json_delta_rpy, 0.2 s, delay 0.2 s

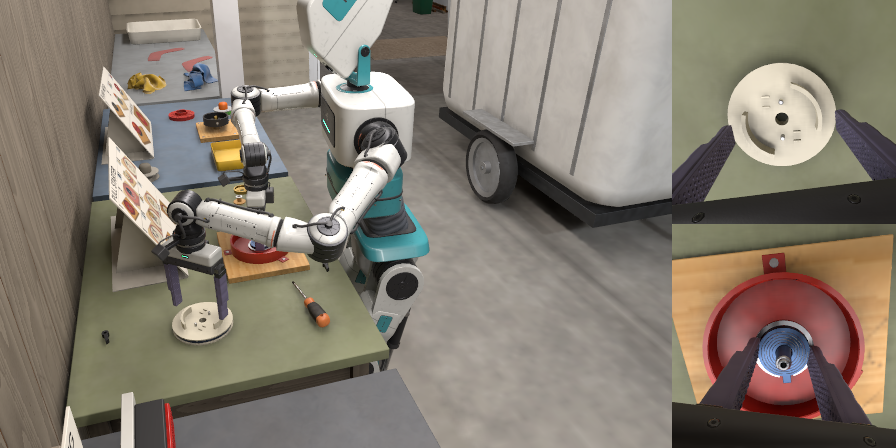R 358 101 903, 0 0 -100, -15 -99 0, 55. L 522 392 917, 0 0 -100, 82 -57 0, 116. Base. Camera 420 1500 1745, -17 -85 -50, -98 20 0

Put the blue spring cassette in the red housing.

{"right": {"grip": 0.62}, "left": {"position": {"x": -1.0, "y": 0.9, "z": -13.0}}}
